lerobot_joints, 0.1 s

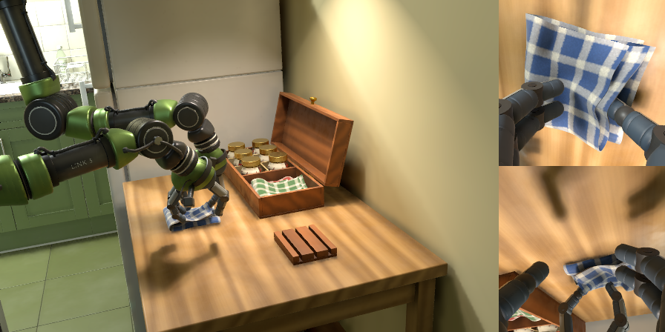R joints -17 -19 115 -5 -50 -137, 423 -74 76, 11 41 -91, -96 26 0, 63, tips 0 -41 146, 12 39 147, -12 40 147. L joints -24 3 93 -8 -77 -156, 440 58 38, -34 0 -94, 94 -1 -34, 34, tips 0 26 146, 12 -25 147, -12 -25 147. Torso joints 705. Base. Camera 263 -1073 522, 26 91 -33, 95 -29 -7
{"right_j1.pos": -16.6, "right_j2.pos": -18.8, "right_j3.pos": 114.9, "right_j4.pos": -4.7, "right_j5.pos": -50.1, "right_j6.pos": -137.4, "right_grip.pos": 50, "right_thumb_x.pos": 0.0, "right_thumb_y.pos": -40.8, "right_thumb_z.pos": 145.7, "right_index_x.pos": 11.5, "right_index_y.pos": 39.3, "right_index_z.pos": 146.8, "right_middle_x.pos": -11.5, "right_middle_y.pos": 39.7, "right_middle_z.pos": 146.7, "left_j1.pos": -23.7, "left_j2.pos": 3.0, "left_j3.pos": 92.9, "left_j4.pos": -7.8, "left_j5.pos": -77.2, "left_j6.pos": -156.2, "left_grip.pos": 27, "left_thumb_x.pos": 0.0, "left_thumb_y.pos": 26.4, "left_thumb_z.pos": 145.5, "left_index_x.pos": 11.5, "left_index_y.pos": -25.3, "left_index_z.pos": 146.9, "left_middle_x.pos": -11.5, "left_middle_y.pos": -24.6, "left_middle_z.pos": 146.9, "t1.pos": 705.3, "forward.pos": 0.0, "left.pos": 0.0, "turn_left.pos": 0.0}

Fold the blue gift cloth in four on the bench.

{"right_j1.pos": -16.6, "right_j2.pos": -18.8, "right_j3.pos": 114.8, "right_j4.pos": -4.7, "right_j5.pos": -50.1, "right_j6.pos": -137.4, "right_grip.pos": 51, "right_thumb_x.pos": 0.0, "right_thumb_y.pos": -40.7, "right_thumb_z.pos": 145.7, "right_index_x.pos": 11.5, "right_index_y.pos": 39.7, "right_index_z.pos": 146.8, "right_middle_x.pos": -11.5, "right_middle_y.pos": 39.6, "right_middle_z.pos": 146.8, "left_j1.pos": -23.4, "left_j2.pos": 4.0, "left_j3.pos": 92.0, "left_j4.pos": -7.7, "left_j5.pos": -77.2, "left_j6.pos": -156.5, "left_grip.pos": 27, "left_thumb_x.pos": 0.0, "left_thumb_y.pos": 26.5, "left_thumb_z.pos": 145.5, "left_index_x.pos": 11.5, "left_index_y.pos": -25.5, "left_index_z.pos": 146.8, "left_middle_x.pos": -11.5, "left_middle_y.pos": -24.1, "left_middle_z.pos": 146.9, "t1.pos": 705.3, "forward.pos": 0.1, "left.pos": 0.0, "turn_left.pos": 0.0}
